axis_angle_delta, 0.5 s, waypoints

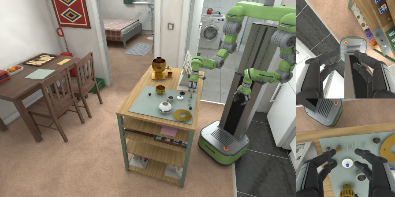R 483 -169 986, 0 0 -100, 83 55 0, 46, tips 18 -31 146, 18 31 146, -18 31 146, -18 -31 146. L 235 134 934, 0 0 -100, 0 -100 0, 40, tips 18 28 146, 18 -28 146, -18 -28 146, -18 28 146. Base. Camera 1483 673 1794, -44 -68 -58, -83 55 -2

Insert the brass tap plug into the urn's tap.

right position: 0.2 -0.2 -0.1; rotation: -0.24 0.96 0.15 0.1; gripper: 4.6; thumb: 0.0 0.0 0.0; index: 0.0 0.1 0.0; middle: 0.0 0.1 0.0; ring: 0.0 0.0 0.0
left position: 0.1 -0.2 0.0; rotation: 0.01 -0.88 0.47 0.2; gripper: 4.0; thumb: 0.0 0.0 0.0; index: 0.0 -0.1 0.1; middle: 0.0 -0.1 0.1; ring: 0.0 0.0 0.1
base: -5.4 -7.1 6.4
